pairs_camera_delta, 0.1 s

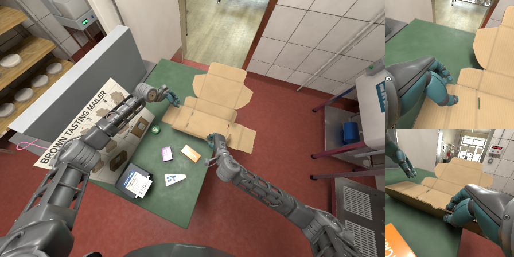R 89 63 699, -33 3 94, 27 -95 13, 0, tips 18 40 124, 24 52 124, 5 53 124, -12 53 120. L -93 -154 774, 60 48 64, 11 74 -66, 40, tips 15 -19 125, 21 -74 126, 4 -74 126, -12 -75 122. Base. Head 5 66. Camera 1567, 0 -41 -91

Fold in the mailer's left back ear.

R: position x=+0 y=+2 z=+8 rotation rx=-0.6 ry=+0.3 rz=+0.1 thumb thumb_x=+1 thumb_y=+30 thumb_z=-16 index index_x=-4 index_y=-16 index_z=-8 middle middle_x=+0 middle_y=-6 middle_z=-3 ring ring_x=+0 ring_y=-3 ring_z=-1 | L: position x=+26 y=-23 z=+30 rotation rx=+0.0 ry=+0.4 rz=+0.9 thumb thumb_x=+0 thumb_y=+0 thumb_z=+0 index index_x=+0 index_y=+0 index_z=+0 middle middle_x=+0 middle_y=+1 middle_z=+0 ring ring_x=+0 ring_y=+0 ring_z=+0 | base forward=+0 left=+0 turn_left=+0.0
